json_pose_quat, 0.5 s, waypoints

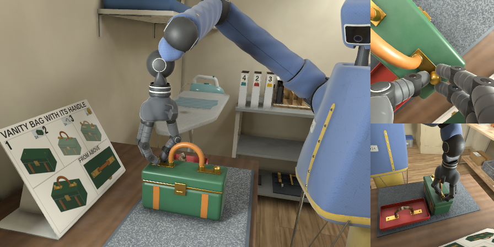R 659 233 161, 0 1 -100, 81 59 0, 6, tips 0 -15 176, 15 14 177, -15 15 178. Camera 497 1051 496, 10 -96 -27, -99 -12 5
{"arm": {"position": [0.659, 0.233, 0.161], "rotation": [0.003, -0.453, -0.891, -0.002], "gripper": 0.006, "thumb": [0.000, -0.015, 0.176], "index": [0.015, 0.014, 0.177], "middle": [-0.015, 0.015, 0.178]}}

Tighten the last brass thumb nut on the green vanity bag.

{"arm": {"position": [0.659, 0.232, 0.162], "rotation": [0.004, -0.464, -0.886, 0.000], "gripper": 0.017, "thumb": [0.000, -0.019, 0.176], "index": [0.015, 0.020, 0.177], "middle": [-0.015, 0.019, 0.178]}}
